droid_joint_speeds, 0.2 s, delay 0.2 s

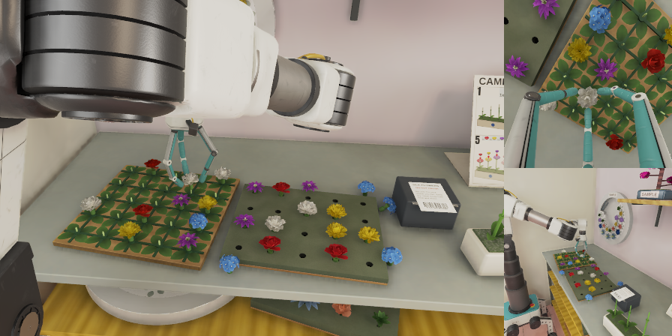R joints 64 32 -81 97 66 -88 -24, 576 -104 65, 0 0 -100, 4 100 0, 45, tips 0 -30 200, 25 14 200, -24 14 199. Torso joints 409. Base. Camera -250 -329 604, 85 7 -52, 9 -100 1

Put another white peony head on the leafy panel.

[0.00, -0.01, 0.00, -0.01, 0.00, 0.00, 0.00, 0.76, 0.000, 0.000, 0.000, 0.000, 0.000, 0.000, 0.000, 0.000, 0.000, 0.000, 0.000, 0.000, 0.00]
